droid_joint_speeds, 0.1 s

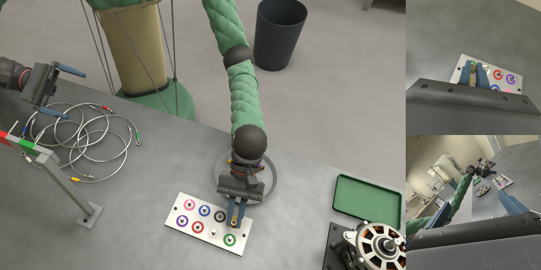R joints -5 50 -2 135 -92 30 -7, 606 -236 228, 60 79 -7, 71 -57 -41, 110. L joints 40 11 -23 81 -148 66 -8, 1020 75 79, 64 -39 -66, -52 -85 0, 13. Torso joints 685. Camera 1227 -77 844, -53 17 -83, 32 95 0

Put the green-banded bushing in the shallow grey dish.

[0.00, 0.00, 0.00, -0.01, 0.01, 0.00, -0.01, 0.00, -0.28, 0.29, 0.07, 0.59, 0.18, 0.23, 0.05, 1.00, 0.000]
